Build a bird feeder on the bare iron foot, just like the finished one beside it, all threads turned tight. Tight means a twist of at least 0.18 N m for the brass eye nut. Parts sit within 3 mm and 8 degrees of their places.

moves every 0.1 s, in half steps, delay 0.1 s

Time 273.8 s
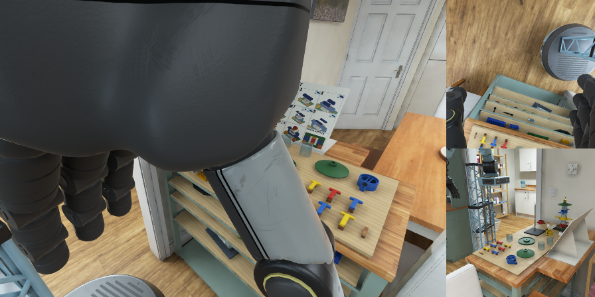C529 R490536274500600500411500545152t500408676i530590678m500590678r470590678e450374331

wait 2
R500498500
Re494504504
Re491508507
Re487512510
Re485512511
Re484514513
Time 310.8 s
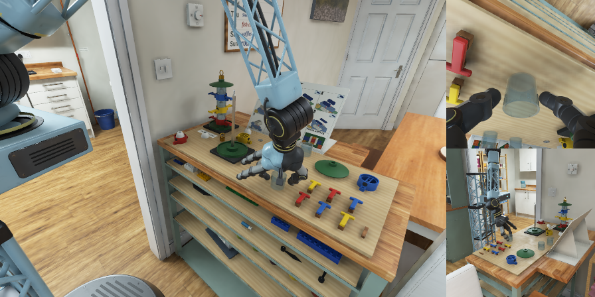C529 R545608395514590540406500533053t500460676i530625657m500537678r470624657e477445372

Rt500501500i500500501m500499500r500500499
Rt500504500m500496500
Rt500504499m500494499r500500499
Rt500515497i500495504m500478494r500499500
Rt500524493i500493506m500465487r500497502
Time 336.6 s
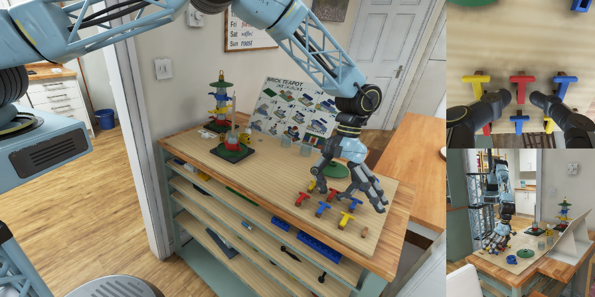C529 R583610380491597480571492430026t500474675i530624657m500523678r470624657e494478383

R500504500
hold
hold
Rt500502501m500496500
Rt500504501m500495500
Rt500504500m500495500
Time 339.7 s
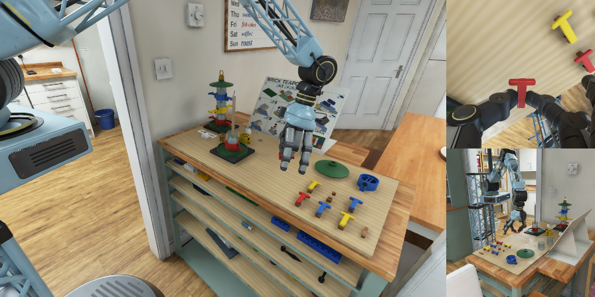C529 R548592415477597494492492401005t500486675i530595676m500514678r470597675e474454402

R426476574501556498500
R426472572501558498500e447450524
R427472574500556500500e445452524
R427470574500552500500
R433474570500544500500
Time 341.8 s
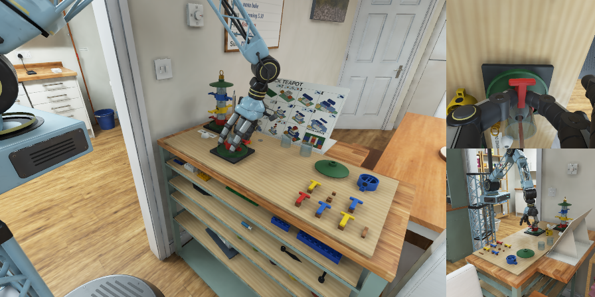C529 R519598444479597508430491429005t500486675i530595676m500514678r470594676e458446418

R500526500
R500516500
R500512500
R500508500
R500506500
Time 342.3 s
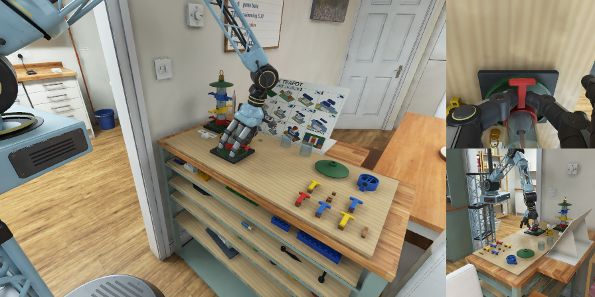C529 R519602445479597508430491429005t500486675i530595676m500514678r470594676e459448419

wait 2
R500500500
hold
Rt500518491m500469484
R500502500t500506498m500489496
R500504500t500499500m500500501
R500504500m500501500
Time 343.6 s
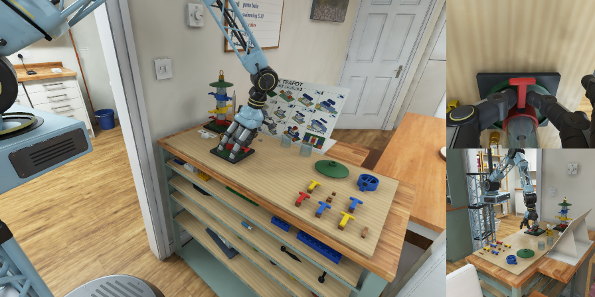C529 R519603445479597508430491429012t500482675i530595676m500518678r470595676e460449419

R506474491500496500500t500493501i500522486m500505500r500517491
R510468480500490500500i500518487r500516489e499482480
R519468462500478500500r500514489e507484472
R531474443498464499500i500508494r500511491e515490467
R544486423500450500500e526502463
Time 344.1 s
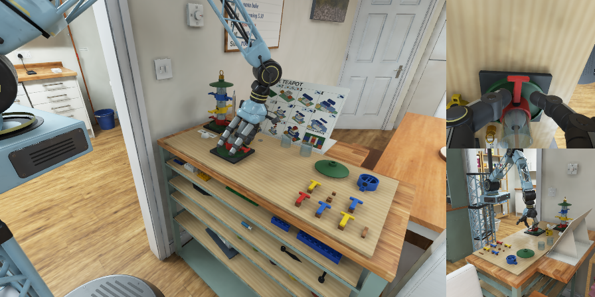C529 R521597441479598506436491424026t500474676i530620661m500524678r470617663e459445416

R549496410500442500500e534508458
R554502403501438503500i500501499
R554504401501436503500r500501499
R556508402500434500500
R555508406500436500500
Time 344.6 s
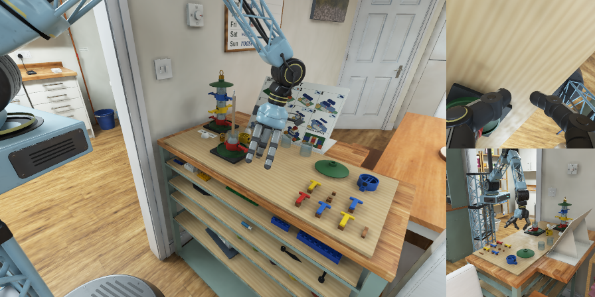C529 R534596418478597496482491402026t500474676i530624657m500524678r470624657e468448405

R552508407501436498500
R553506405500436496500
R552504402500436496500
R548502405501436496500e522500440
R545504413501442498500e521502442
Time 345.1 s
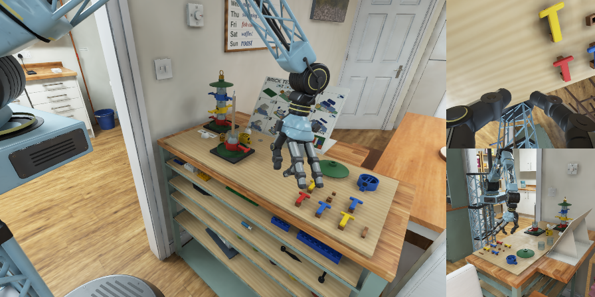C529 R550598390486598484544492410026t500474676i530624657m500524678r470624657e477450389

R541504424499452502500e519506452
R529504449497466501500
R517504468497480501500
R507502483498490499500
hold
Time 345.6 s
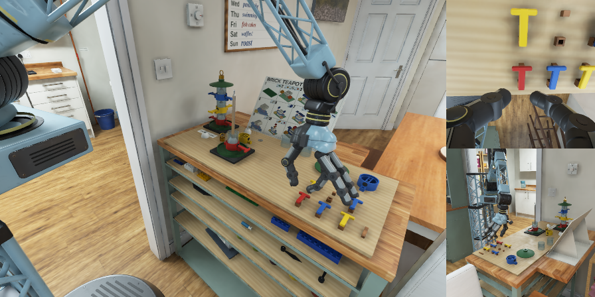C529 R558599376491598481570493429026t500474676i530624657m500524678r470624657e480452382

hold
hold
R499506502
R497514501
R497522501
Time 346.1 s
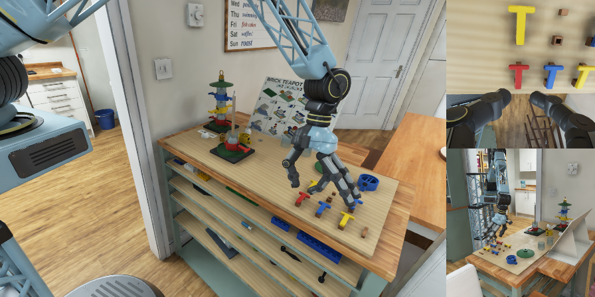C529 R558599375491598480571492430026t500474676i530624657m500524678r470624657e480452382

R497528501
R499532502
R499534502
R499530502
R500522500
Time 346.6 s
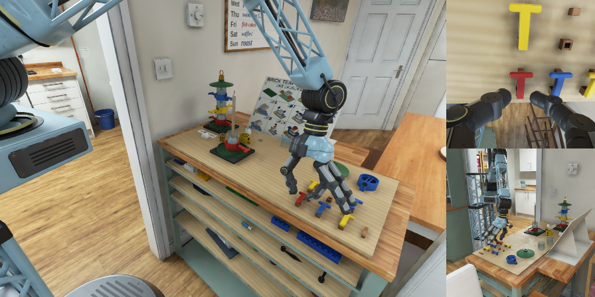C529 R557607375491598480571492430026t500474676i530624657m500524678r470624657e483457383

R500514500
R498510499
hold
hold
hold
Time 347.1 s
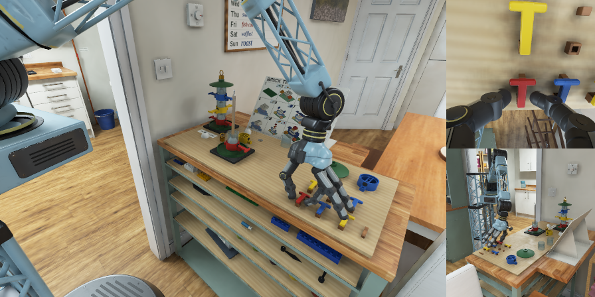C529 R557610375491598480571492430026t500474676i530624657m500524678r470624657e484458383

Rt500499500m500493501
Rt500513500m500488497
Rt500518497m500487496
Rm500487495
Rm500487495
Rm500486494
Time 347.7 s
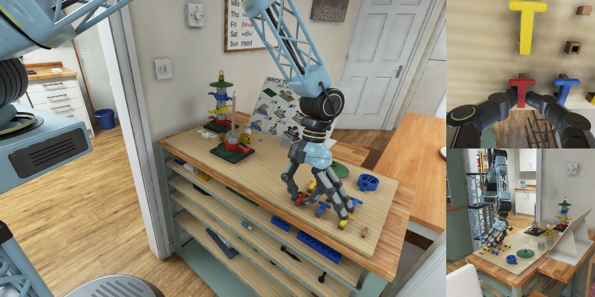C529 R557610375491598480571492430007t500485675i530624657m500516676r470624657e484458383

hold
hold
hold
R500496500
R499490502
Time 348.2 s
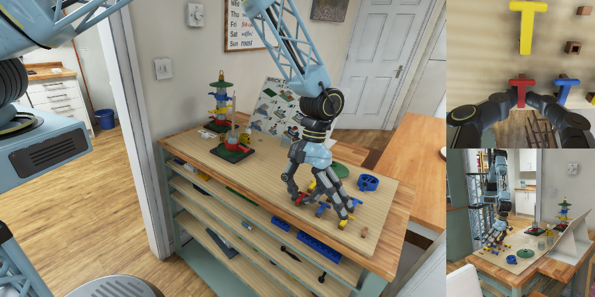C529 R557610375491598480571492430007t500485676i530624657m500515676r470624657e484458383

R498480506500498500500
R497472512500496500500
R495464530500490500500
R490458552501482498500
R483456575501472498500
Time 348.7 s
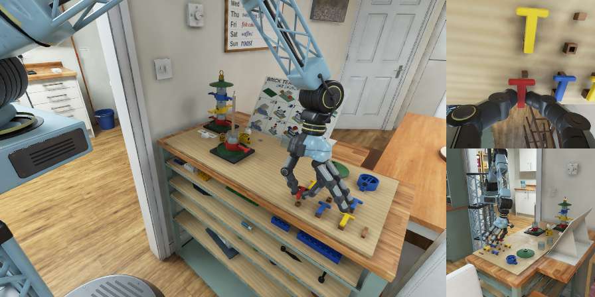C529 R557604379493598480575492434007t500485676i530624657m500515676r470624657e480453386

R479456591503466499500e466464525
R478458599503464499500e466466525
R479458601503464499500e466470525
R478458603503464499500
R478458603502464501500
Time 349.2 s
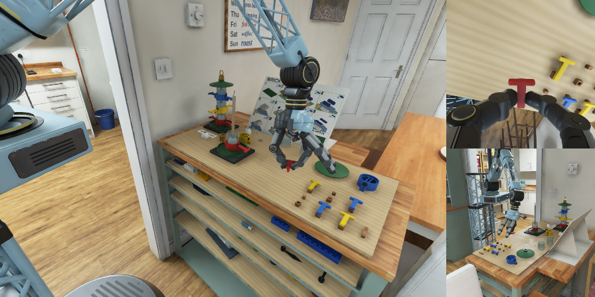C529 R552593403500598481591492459007t500485676i530624657m500515676r470624657e471444393

R478458603504464501500
R479458601504464500500
R479458601504464500500
R479458601503462499500
R478460603504462500500
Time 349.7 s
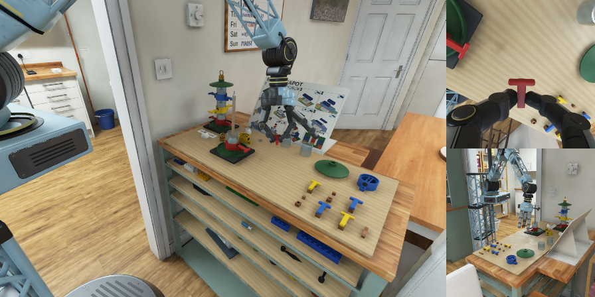C529 R546582430506599485599492491007t500485676i530624657m500515676r470624657e463439399

R479460601504464501500
R475458600502464501500e485492516
R470462598500464500500
R457468593494466498500
R443476585489468496500
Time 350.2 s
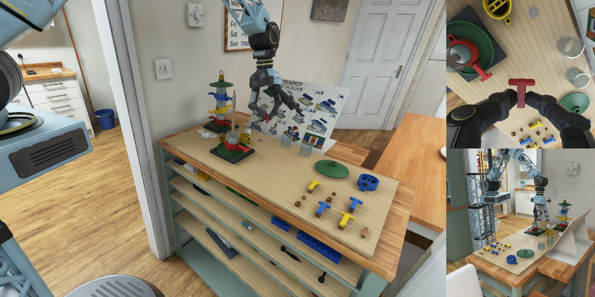C529 R541573453510599488598492521007t500485676i530624657m500515676r470624657e459437403

R429484575485470494500
R420492561483470493500
R416506538487470495500
R416518516493468497500e460474510
R417532487500468500500e470468484
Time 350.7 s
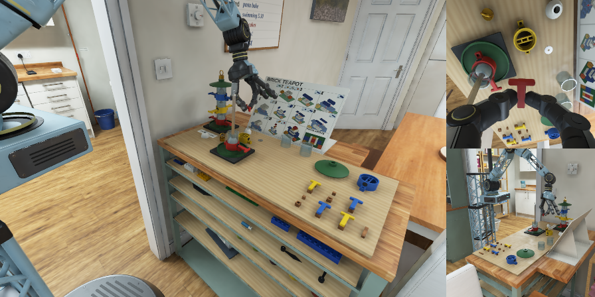C529 R521570471520596481586492550007t500485676i530624657m500515676r470624657e445432415

R419542466505468504500
R427546460506470507500
R440542468506476507500
R460538476505484504500
R476530484503490503500
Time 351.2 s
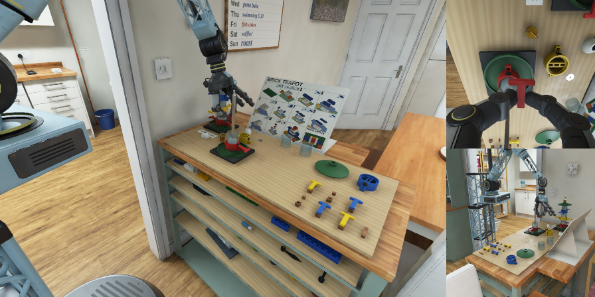C529 R504580464522597489572492569007t500485676i530624657m500515676r470624657e441427410

R490520494
R496512499
hold
hold
hold
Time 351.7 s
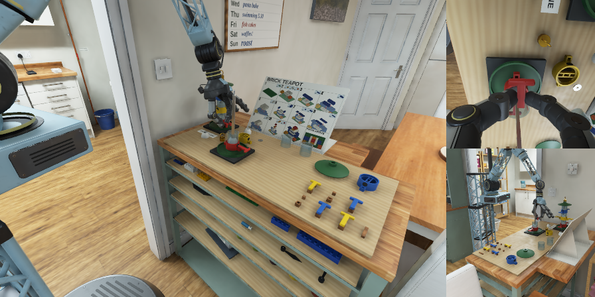C529 R500585462521597491569492572007t500485676i530624657m500515676r470624657e442427410

R501512498499502502500
R501526498496502505500
R501544498493504506500
R501556498493504508500
R499556497493504506500
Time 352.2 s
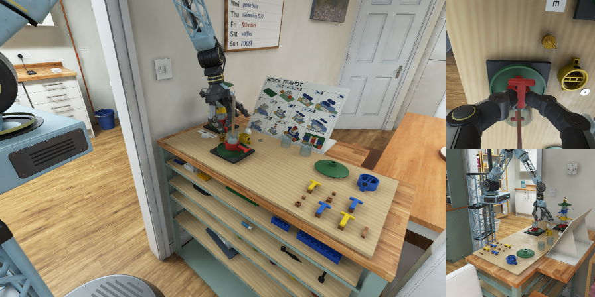C529 R500592462516598487571497571007t500485676i530624657m500515676r470624657e447433414

R501546498496502505500
R500532500
R500524500
R500518500
R500512500
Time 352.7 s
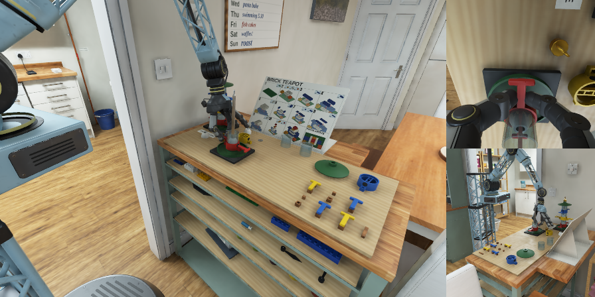C529 R500601462514598485571500570007t500485676i530624657m500515676r470624657e451439418

R498508499
R498506499
hold
hold
hold
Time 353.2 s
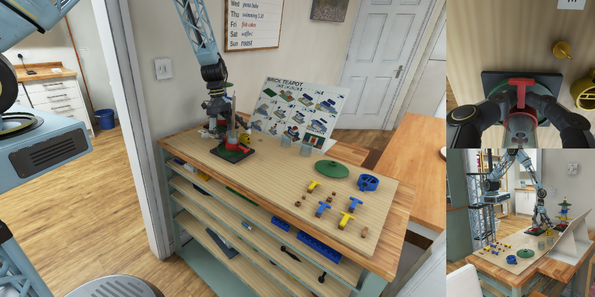C529 R500603462514598485571500570007t500485676i530624657m500515676r470624657e451440419

R500500500t500506498m500490496
R500504500t500502500m500497499e506502496
Rt500499500m500501500
R500504500
R500502500
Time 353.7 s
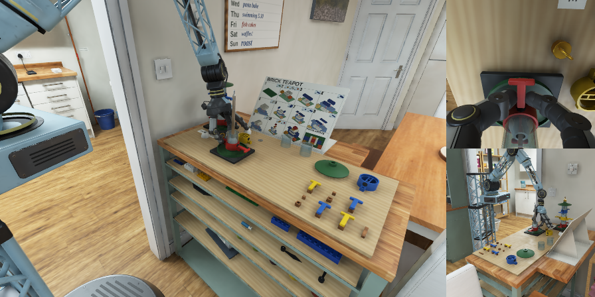C529 R500603462514598485571500570010t500483676i530624657m500517676r470624657e452440418

R500500500t500499500m500501500
R500490500t500497500m500503500
R497480501t500491499m500507500
R497472503t500492500m500507501
R497470503t500494500
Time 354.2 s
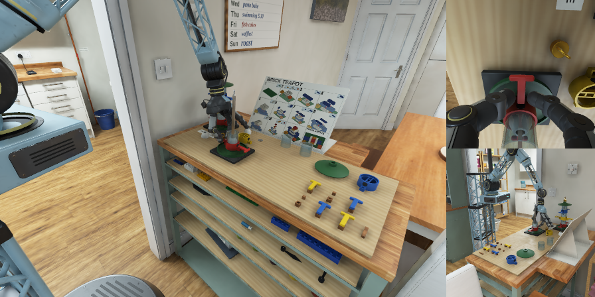C529 R500601462514598485571500570020t500478676i530624657m500521676r470624657e451439418

R497474501m500502501
R497480501m500500501
hold
hold
hold
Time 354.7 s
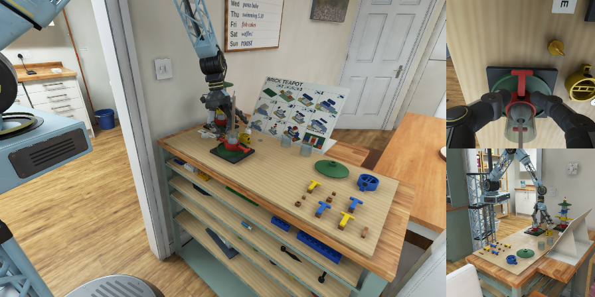C529 R499596462514598485571500570027t500474676i530624657m500524678r470624657e449436415

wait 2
Rt500490503m500509503
Rt500471507m500531506
Rt500447504m500552503
Rt500443497m500553497
Rt500461494m500537494
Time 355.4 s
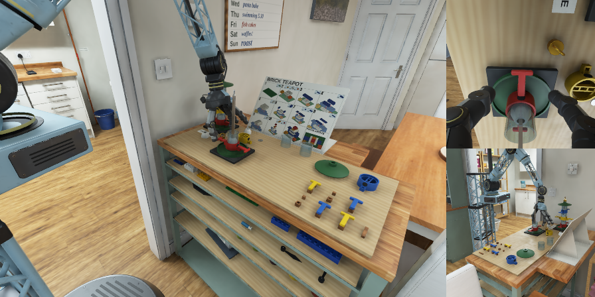C529 R499596462514598485571500570101t500439683i530624657m500563684r470624657e449436415

Rt500479494
Rt500489496
hold
Rt500499499m500499500
R496498500500494500500t500505499m500496499
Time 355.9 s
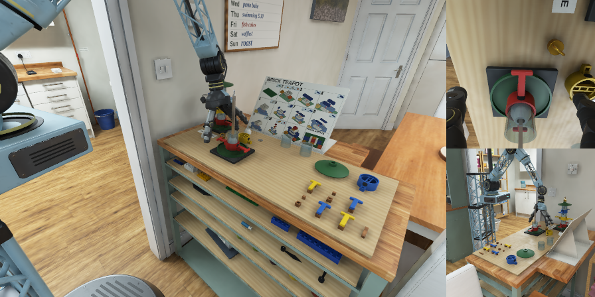C529 R499596462514598485571500570152t500408676i530624657m500590679r470624657e449436415

R487498501500486500500t500508500m500492500
R473498502502474501500t500509499m500491499
R462498504502462501500t500510500m500490500
R451498504502450501500t500509500m500490500
R445498504501442503500t500508500m500490500
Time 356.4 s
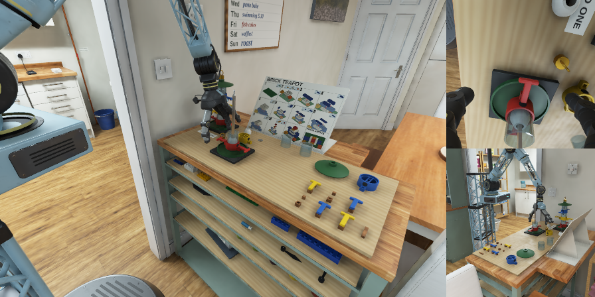C529 R492596463517598490550500587130t500422676i530624657m500575678r470624657e446432414

R442498505501440503500t500506500m500489500
R445498508501440503500t500506499m500489499e495484479
R453500516499440502500t500506500m500489500e503492482
R464502525499442502500t500507499m500489500
R475506542499442502500t500508499m500489500
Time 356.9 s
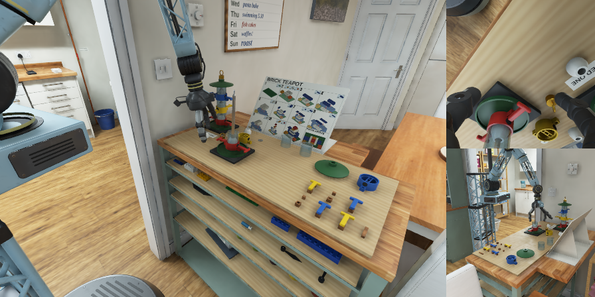C529 R479596467518598500498500600104t500431676i530624657m500558678r470624657e445429410

R482510555499442502500t500509500m500489500
R492514570499442502500t500509500m500489495
R497518578501442503500t500509500m500488490
R500518575501448503500t500509500m500489486
R498514564501456503500t500509500m500495493
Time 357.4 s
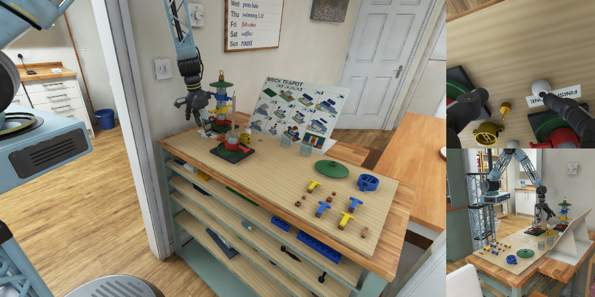C529 R477599482515599507452500588076t500442676i530624657m500541671r470624657e452435411

R499510547501468503500t500509498m500496492
R499506530500480500500t500510493m500497495
R501502513500490500500t500511488
R498500506t500511485
Rt500509493m500497498r500499501
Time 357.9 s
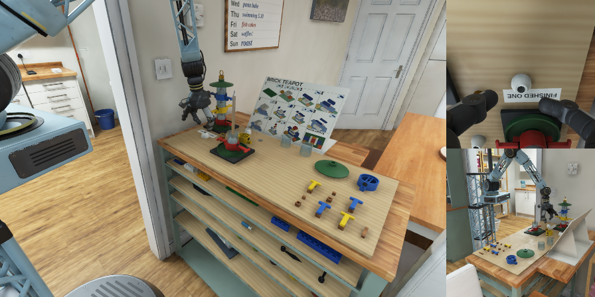C529 R476601492512599510435500576053t500458668i530624657m500534660r470624657e459442412

Rt500507501i500495504m500488495r500496504
R500502500t500497502i500501500m500501500r500501500
R502508501t500499496r500501499
R504516501t500499495
R507528505t500500497r500501499e513520511
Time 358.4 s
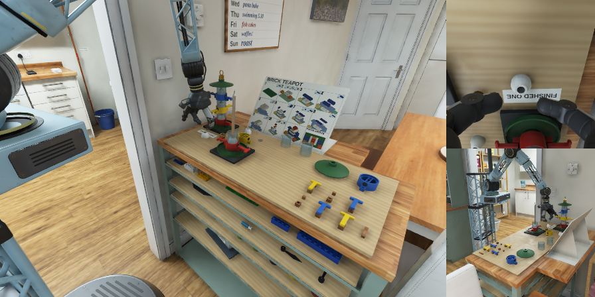C529 R477602492512599510435500576046t500464660i530624657m500533660r470623659e459443412

R509538506t500500498r500505496e514528519
R507546505t500500499e513532522
R505546504r500502498
R503538503
R504528501
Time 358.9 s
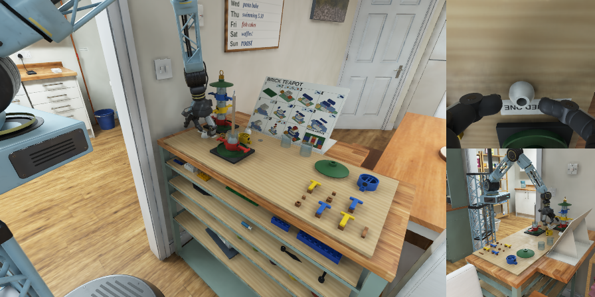C529 R479613493512599510435500576047t500464658i530624657m500534660r470625656e462451418

R500520500
R498512499
R500504500
hold
hold
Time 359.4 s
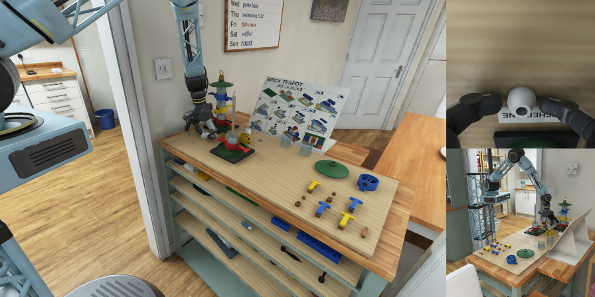C529 R479616493512599510435500576047t500464658i530624657m500534660r470625657e462453420

hold
Rt500501500m500498500
Rt500504500m500495500
Rt500508500m500491500
Rt500510500m500490500
Rt500511500m500489500
Rt500507500
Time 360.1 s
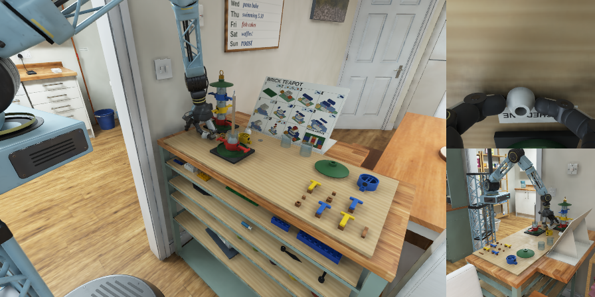C529 R479616493512599510435500576034t500470658i530624657m500527660r470625657e462453420

Rt500498499i500499501m500498499r500498501
Rt500500497i500495505m500494496r500494505
Rt500502497i500493506m500492495r500493506
R500498500i500493506m500493497r500492506
R498494499t500505499i500492506m500492498r500492506
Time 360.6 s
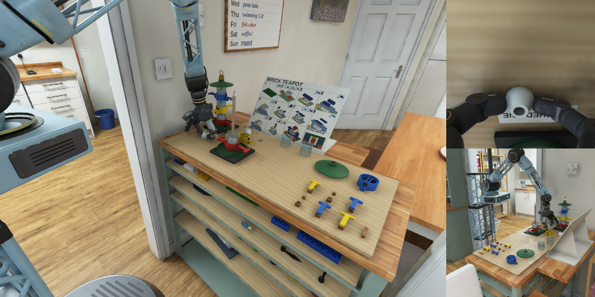C529 R479616493512599510435500576031t500471658i530621660m500524659r470619662e462453419

R501490498t500505498i500492506m500493498r500492506
R501484498i500492506r500492505
R498474495501506498500t500506498i500492506m500492497r500492505
R492460493501512498500i500492505r500492505
R485440483501526498500i500492505r500492505
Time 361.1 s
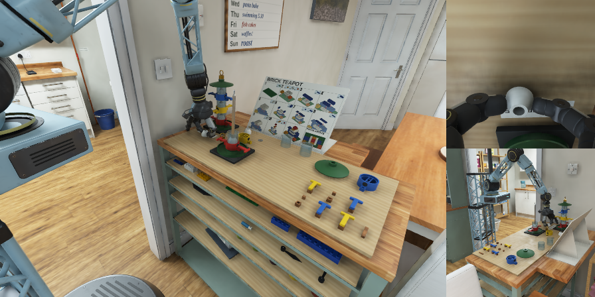C529 R478611492512599510437500578030t500471658i530611667m500524660r470607670e460448418

R480426475501538498500t500505498i500492505r500492504
R475412466501552496500i500492505r500493503e431420479
R471406460501560496500i500493504r500495502
R469402458500564496500
R469404458500566496500
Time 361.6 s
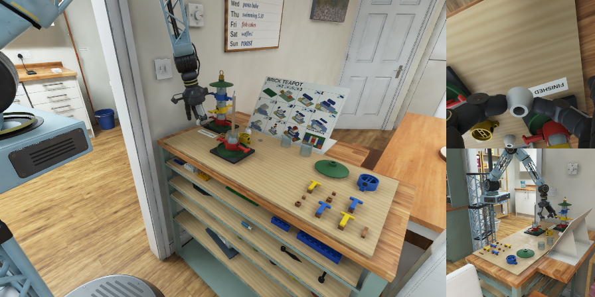C529 R473590484519598506474499596030t500471658i530600675m500524660r470596675e441428412

R473406459498566495500
R481412460499566497500
R503430467498566499500
R530452473499566504500
R559476482502564507500e525510491
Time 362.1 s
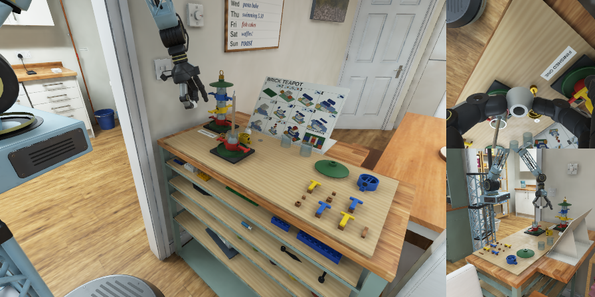C529 R469569474522597494532499595030t500471658i530599675m500524660r470596675e427416405

R580490489503564510500
R591500489504564510500
R594502492507564509500
R594504492510564506500
R594504490511562504500
